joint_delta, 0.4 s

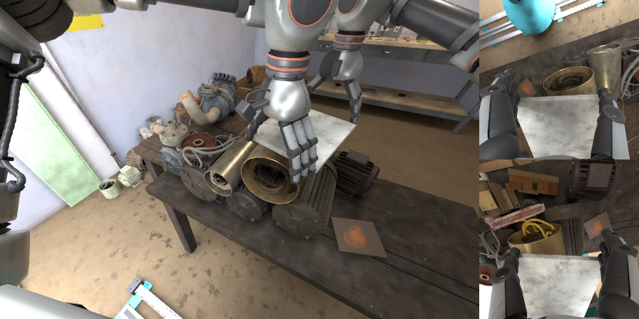R joints 110 15 -92 49 -78 106 -32, 652 -114 360, 0 -1 -100, -37 -93 1, 126, tips 0 -75 145, 23 74 147, 0 74 147, -23 75 147. L joints 133 16 -110 94 -49 83 119, 431 14 359, -1 0 -100, 62 78 -1, 126, tips 0 76 145, 23 -74 147, 0 -74 147, -23 -74 147. Torso joints 506. Base. Camera 132 18 594, 73 16 -66, 22 -98 0

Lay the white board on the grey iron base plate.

R501500503507504502500500t500497499i500500500m500500500r500498500 L499501502497499499493500t500502500r500501500 B467387514
